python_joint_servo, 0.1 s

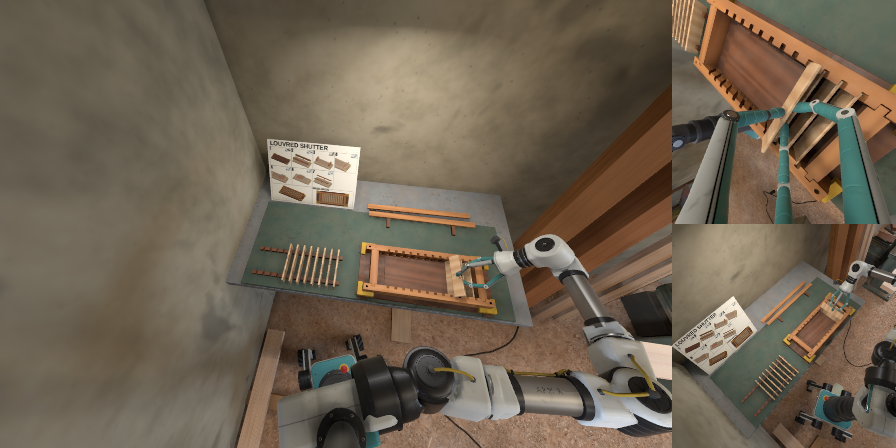R joints 77 113 -90 90 -50 81 -103, 305 -547 104, 14 53 -84, -28 -79 -55, 17, tips 0 -5 199, 17 10 199, -18 10 199. Torso joints 287. Base. Camera 116 -27 996, 50 -10 -86, -21 -98 -1
arm.servo_j([1.342, 1.974, -1.563, 1.564, -0.866, 1.418, -1.797])
arm.gripper.move(0.017)
arm.move_thumb(0.000, -0.005, 0.199)
arm.move_index(0.017, 0.010, 0.199)
arm.move_middle(-0.018, 0.010, 0.199)
torso.move(0.287)
base.move(0.000, 0.000, 0.000)

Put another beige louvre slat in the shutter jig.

arm.servo_j([1.341, 1.969, -1.572, 1.572, -0.865, 1.402, -1.794])
arm.gripper.move(0.003)
arm.move_thumb(0.000, 0.006, 0.195)
arm.move_index(0.016, 0.003, 0.198)
arm.move_middle(-0.017, 0.003, 0.199)
